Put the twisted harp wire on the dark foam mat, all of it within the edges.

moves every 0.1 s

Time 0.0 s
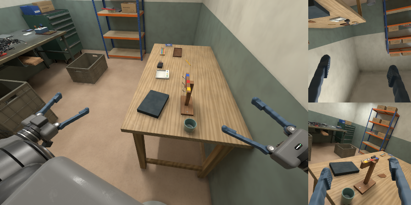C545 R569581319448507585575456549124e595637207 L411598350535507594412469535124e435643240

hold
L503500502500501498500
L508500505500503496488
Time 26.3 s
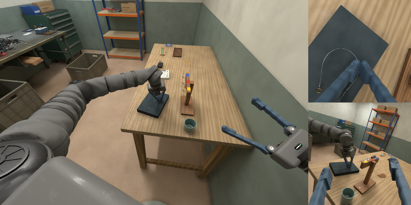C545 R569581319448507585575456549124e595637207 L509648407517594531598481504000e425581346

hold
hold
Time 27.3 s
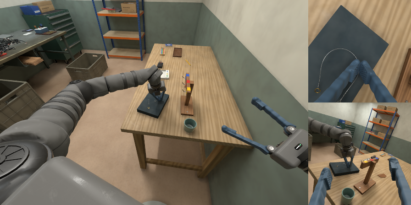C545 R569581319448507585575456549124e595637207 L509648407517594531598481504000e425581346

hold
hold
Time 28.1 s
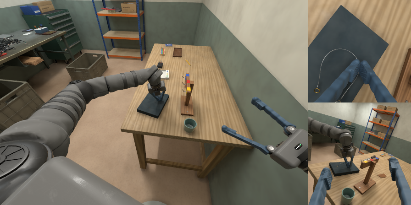C545 R569581319448507585575456549124e595637207 L509648407517594531598481504000e425581346

hold
hold
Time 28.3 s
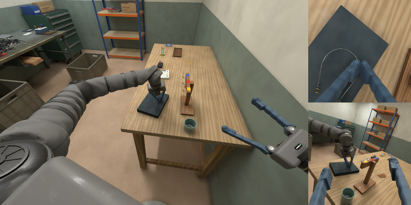C545 R569581319448507585575456549124e595637207 L509648407517594531598481504000e425581346

hold
hold
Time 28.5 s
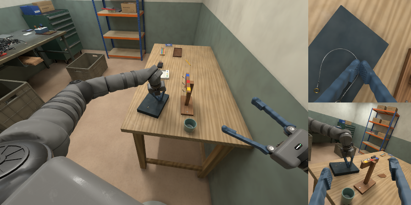C545 R569581319448507585575456549124e595637207 L509648407517594531598481504000e425581346

hold
hold
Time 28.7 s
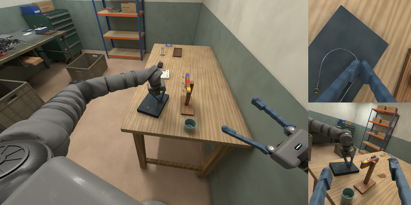C545 R569581319448507585575456549124e595637207 L509648407517594531598481504000e425581346

hold
hold
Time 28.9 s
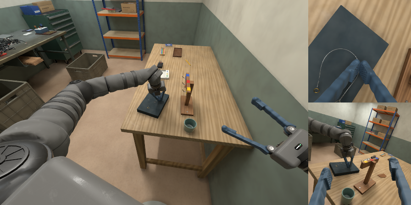C545 R569581319448507585575456549124e595637207 L509648407517594531598481504000e425581346

hold
hold
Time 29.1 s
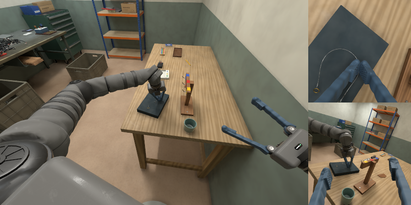C545 R569581319448507585575456549124e595637207 L509648407517594531598481504000e425581346

hold
hold
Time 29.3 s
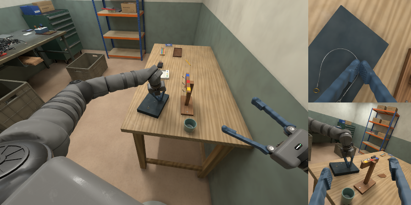C545 R569581319448507585575456549124e595637207 L509648407517594531598481504000e425581346

hold
hold
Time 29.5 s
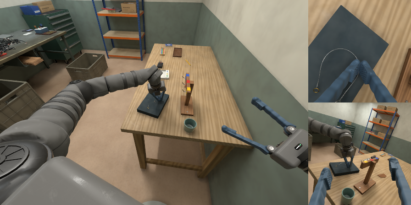C545 R569581319448507585575456549124e595637207 L509648407517594531598481504000e425581346

hold
hold
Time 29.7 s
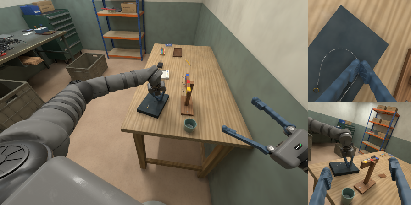C545 R569581319448507585575456549124e595637207 L509648407517594531598481504000e425581346

hold
hold
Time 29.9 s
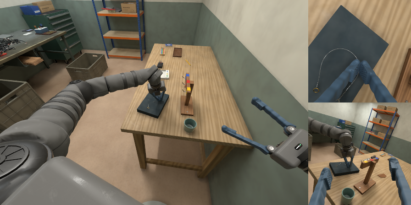C545 R569581319448507585575456549124e595637207 L509648407517594531598481504000e425581346

hold
hold
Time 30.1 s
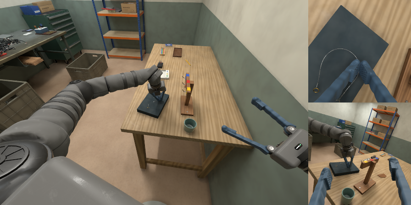C545 R569581319448507585575456549124e595637207 L509648407517594531598481504000e425581346

hold
hold
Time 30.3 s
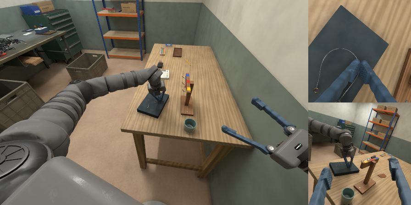C545 R569581319448507585575456549124e595637207 L509648407517594531598481504000e425581346

hold
hold
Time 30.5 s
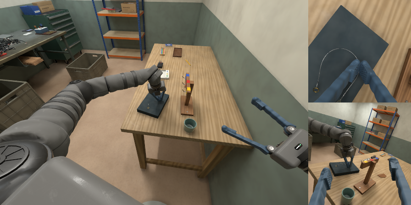C545 R569581319448507585575456549124e595637207 L509648407517594531598481504000e425581346

hold
hold
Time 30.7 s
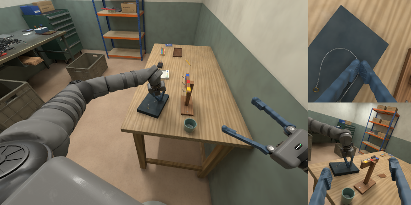C545 R569581319448507585575456549124e595637207 L509648407517594531598481504000e425581346

hold
hold
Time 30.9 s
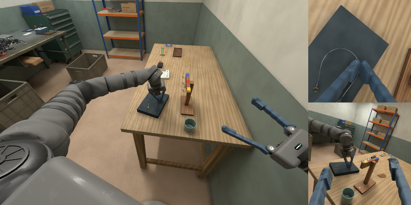C545 R569581319448507585575456549124e595637207 L509648407517594531598481504000e425581346

hold
hold
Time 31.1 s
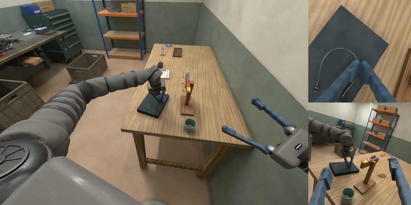C545 R569581319448507585575456549124e595637207 L509648407517594531598481504000e425581346

hold
hold
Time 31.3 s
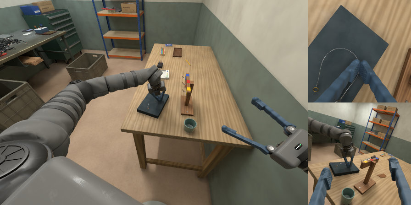C545 R569581319448507585575456549124e595637207 L509648407517594531598481504000e425581346

hold
hold
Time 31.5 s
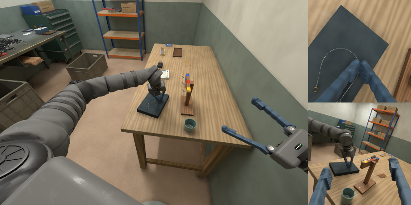C545 R569581319448507585575456549124e595637207 L509648407517594531598481504000e425581346

hold
hold
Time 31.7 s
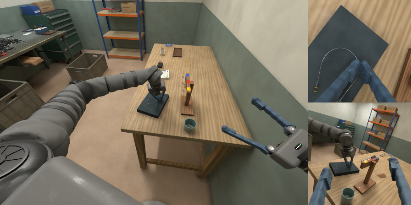C545 R569581319448507585575456549124e595637207 L509648407517594531598481504000e425581346

hold
hold
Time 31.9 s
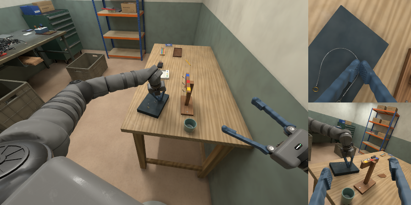C545 R569581319448507585575456549124e595637207 L509648407517594531598481504000e425581346

hold
hold
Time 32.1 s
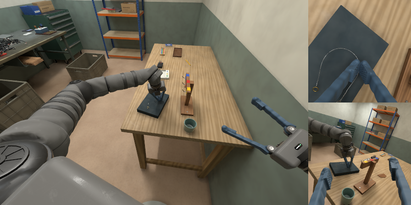C545 R569581319448507585575456549124e595637207 L509648407517594531598481504000e425581346

hold
hold
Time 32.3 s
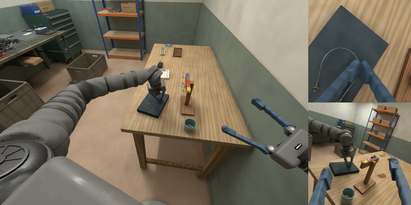C545 R569581319448507585575456549124e595637207 L509648407517594531598481504000e425581346

hold
hold
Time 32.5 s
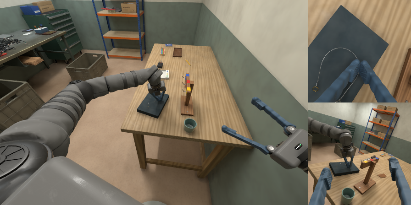C545 R569581319448507585575456549124e595637207 L509648407517594531598481504000e425581346

hold
hold
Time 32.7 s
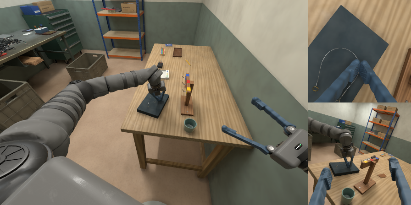C545 R569581319448507585575456549124e595637207 L509648407517594531598481504000e425581346

hold
hold
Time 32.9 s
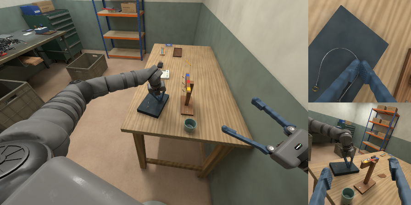C545 R569581319448507585575456549124e595637207 L509648407517594531598481504000e425581346

hold
hold
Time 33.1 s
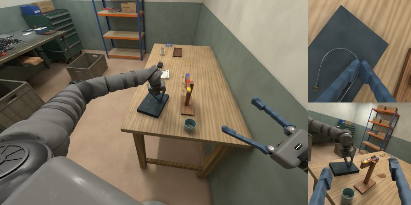C545 R569581319448507585575456549124e595637207 L509648407517594531598481504000e425581346

hold
hold
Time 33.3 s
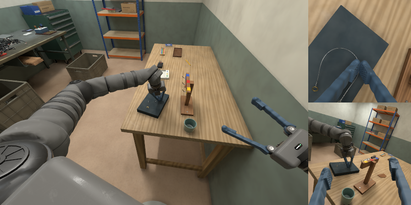C545 R569581319448507585575456549124e595637207 L509648407517594531598481504000e425581346

hold
hold
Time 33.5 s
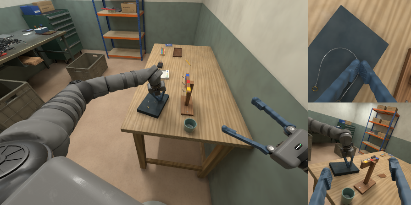C545 R569581319448507585575456549124e595637207 L509648407517594531598481504000e425581346

hold
hold
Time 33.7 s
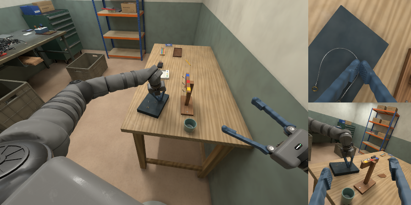C545 R569581319448507585575456549124e595637207 L509648407517594531598481504000e425581346

hold
hold
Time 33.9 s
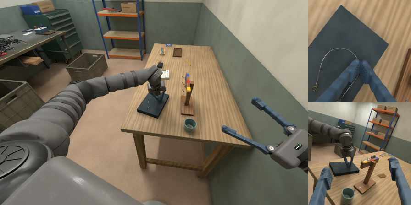C545 R569581319448507585575456549124e595637207 L509648407517594531598481504000e425581346

hold
hold
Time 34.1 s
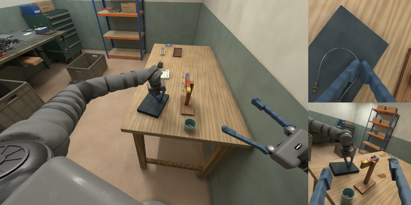C545 R569581319448507585575456549124e595637207 L509648407517594531598481504000e425581346

hold
hold
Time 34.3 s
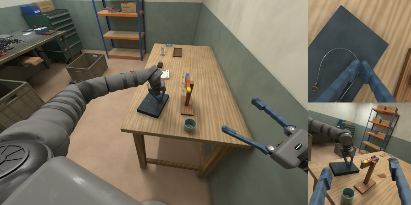C545 R569581319448507585575456549124e595637207 L509648407517594531598481504000e425581346

hold
hold
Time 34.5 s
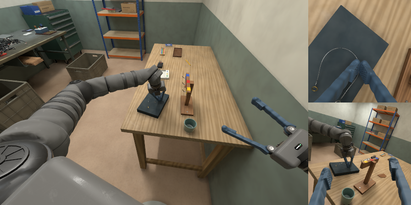C545 R569581319448507585575456549124e595637207 L509648407517594531598481504000e425581346

hold
hold
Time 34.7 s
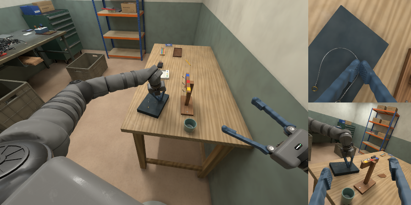C545 R569581319448507585575456549124e595637207 L509648407517594531598481504000e425581346

hold
hold
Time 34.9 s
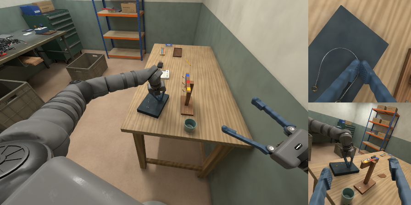C545 R569581319448507585575456549124e595637207 L509648407517594531598481504000e425581346

hold
hold
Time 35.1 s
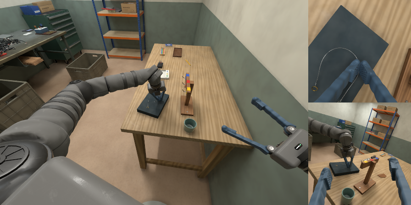C545 R569581319448507585575456549124e595637207 L509648407517594531598481504000e425581346

L502500498
L504501495
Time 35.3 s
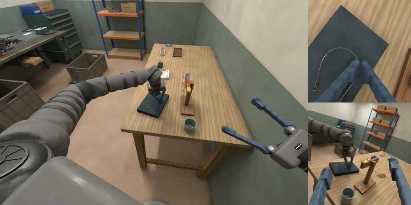C545 R569581319448507585575456549124e595637207 L509648407517594531598481504000e425581346

L506501493
L507501492500500500514
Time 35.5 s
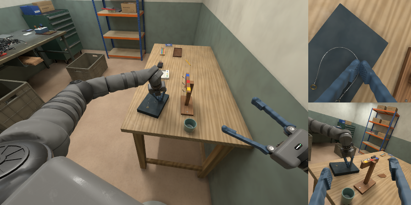C545 R569581319448507585575456549124e595637207 L510648406517594531598481504000e426581346

L505501494
hold
